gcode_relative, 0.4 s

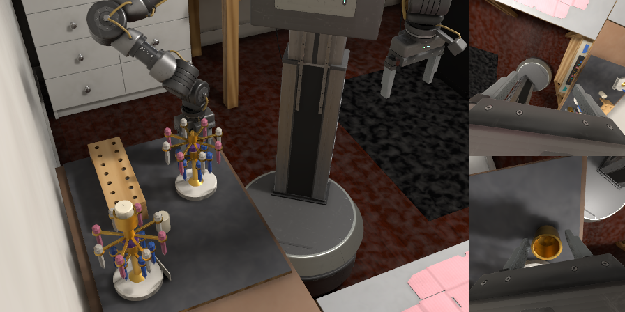R 308 -296 48, 0 0 -100, -67 74 0, 70. L 419 249 443, 0 0 -100, 67 -74 0, 110. Base. Camera 1465 125 1116, -72 -19 -67, -25 97 0

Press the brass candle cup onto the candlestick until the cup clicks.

T1 G91 G1 X-0.1 Y0.3 Z-0.3 A0.0 B0.0 C0.0 S38.4
